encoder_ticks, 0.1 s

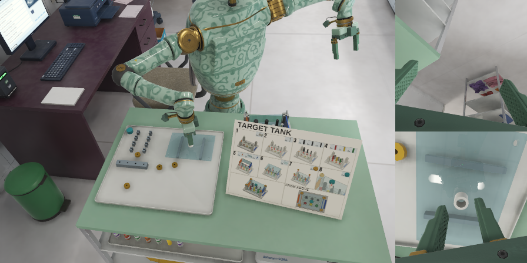R joints 42 86 -44 123 112 -100 -6, 364 -406 71, 1 0 -100, -96 29 -1, 36. L joints 135 85 -110 127 119 -102 74, 428 378 231, 38 0 -92, 0 100 0, 110. Torso joints 307. Base. Camera 1189 -738 1056, -62 28 -73, 49 87 -8
2530,3030,1552,3450,3328,914,1975,36,3586,3013,795,3496,3402,891,2891,110,307,0,0,2048

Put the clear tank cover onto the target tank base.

2519,3024,1545,3445,3308,933,1964,36,3586,3013,795,3496,3402,891,2891,110,307,0,0,2048
